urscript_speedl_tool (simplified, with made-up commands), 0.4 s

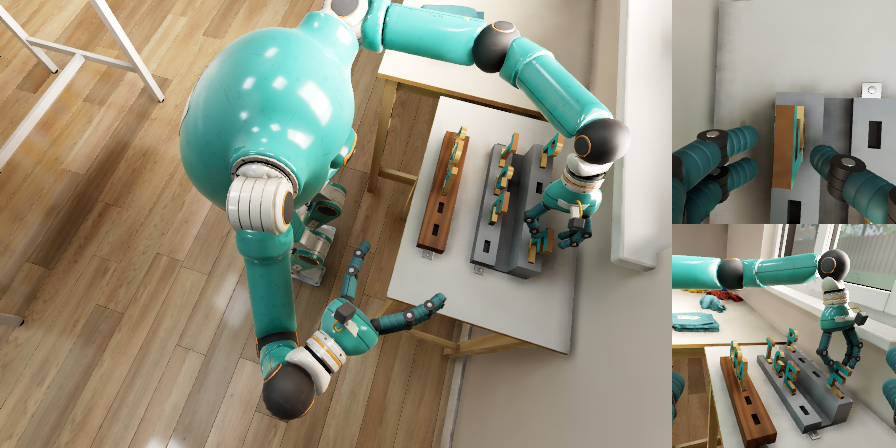R 98 569 145, 70 7 71, 71 -22 -67, 126, tips 0 -75 146, 12 74 147, -12 74 147. L 440 702 262, 10 94 -32, -93 20 30, 33, tips 0 26 145, 12 -25 147, -12 -24 146. Base. Camera 1647, 0 92 38, 100 0 0

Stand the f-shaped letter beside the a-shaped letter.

right: speedl(in_tool([0.000, 0.000, 0.000, 0.00, 0.00, 0.00]), a=5)
right: rq_move(0)
right: set_thumb([0.000, 0.000, 0.000])
right: set_index([0.000, 0.000, 0.000])
right: set_middle([0.000, 0.000, 0.000])
left: speedl(in_tool([-0.002, 0.000, 0.002, 0.00, 0.02, 0.00]), a=5)
left: rq_move(207)
left: set_thumb([0.000, -0.013, 0.000])
left: set_index([0.000, 0.015, -0.002])
left: set_middle([0.000, 0.009, 0.000])
set_base([0.000, 0.000, 0.000])
